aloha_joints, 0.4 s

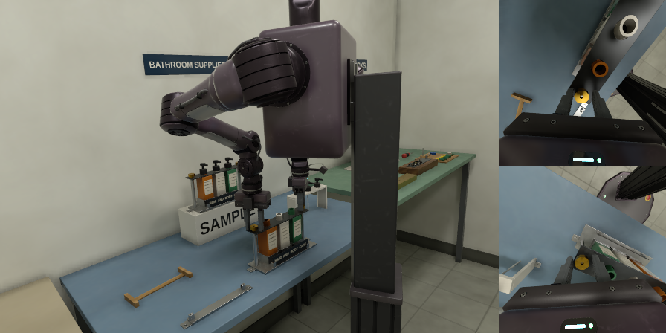R joints 65 103 -120 130 -40 -27 96, 177 -369 152, 0 1 -100, -12 99 1, 36. L joints 77 -18 -116 83 -67 -9 -77, 277 -142 151, 0 1 -100, -100 -2 0, 36. Torso joints 919. Base. Camera -142 786 589, 40 -89 -22, -91 -40 -7
[1.343, -0.320, -2.022, 1.442, -1.172, -0.164, -1.345, 0.32, 1.137, 1.796, -2.101, 2.275, -0.699, -0.468, 1.674, 0.33, 0.919, 0.000, 0.000, 0.000]

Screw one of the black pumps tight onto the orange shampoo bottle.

[1.356, -0.314, -2.009, 1.460, -1.184, -0.161, -1.334, 0.32, 1.141, 1.817, -2.083, 2.293, -0.724, -0.465, 1.679, 0.33, 0.919, 0.000, 0.000, 0.000]
